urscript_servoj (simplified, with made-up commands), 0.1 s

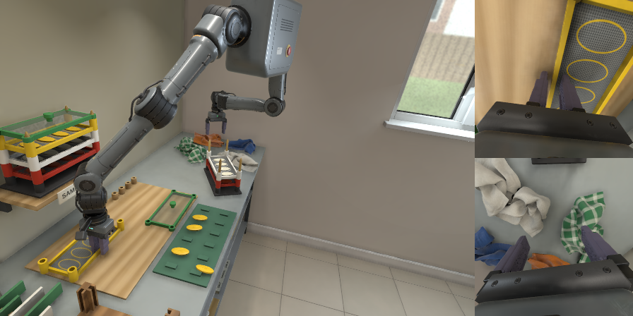R joints -13 2 -7 104 41 -90 1, 339 -260 982, 0 0 -100, 57 82 0, 94. L joints 5 48 -32 32 -42 -6 -29, 223 627 824, 0 1 -100, 96 28 0, 24. Torso joints 714. Base. Camera -461 1052 1546, 39 -81 -43, -87 -48 11
right: servoj([-0.2284, 0.0321, -0.1243, 1.8082, 0.7159, -1.5795, 0.0200])
right: rq_move(0)
left: servoj([0.0950, 0.8329, -0.5540, 0.5660, -0.7416, -0.1035, -0.5098])
left: rq_move(189)
set_torso([0.714])
set_base([0.000, 0.000, 0.0000])

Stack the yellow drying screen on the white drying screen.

left: rq_move(255)
